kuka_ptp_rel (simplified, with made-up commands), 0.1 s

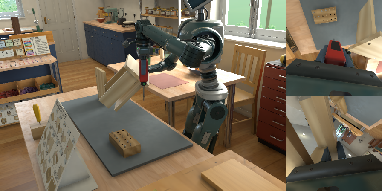R joints 26 30 -47 97 -57 47 50, 412 33 223, 0 100 -3, -68 -2 -73, 18. L joints 104 73 -81 122 -75 103 60, 360 300 379, 6 -4 -100, 15 -99 5, 42. Torso joints 471. Base. Camera 315 1537 737, 4 -93 -37, -100 -2 -5

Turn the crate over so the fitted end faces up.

R: PTP_REL {A1 0.87, A2 1.29, A3 -1.39, A4 1.37, A5 0.63, A6 -1.17, A7 5.98}
R: GRIP(0.2)
L: GRIP(31.9)
